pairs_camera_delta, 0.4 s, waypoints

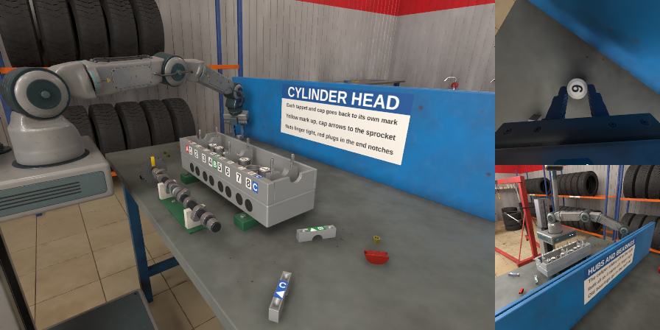R -42 -145 1347, 10 79 60, 96 7 -25, 31. Base. Camera 1156, -1 -94 -34

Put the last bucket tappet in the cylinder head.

position x=+0 y=-11 z=-9 grip=-10 | base forward=+0 left=+0 turn_left=+0.0
